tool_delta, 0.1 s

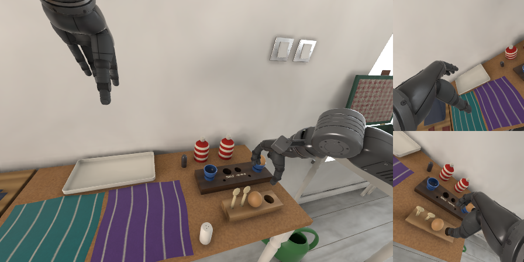R 227 327 345, 0 100 1, -27 -1 96, 65, tips 15 7 125, 24 86 125, 6 86 125, -10 40 66, -22 40 59. L -167 95 311, 0 100 0, 32 0 -95, 96, tips 15 12 123, 21 -106 124, 4 -106 125, -13 -107 122, -28 -104 102. Base. Head -19 19. Camera 479, 3 51 86, 100 -7 0

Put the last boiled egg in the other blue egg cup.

R512485533501501498501t500500500i500500500m500500500l501500500 L500500500 B500500500
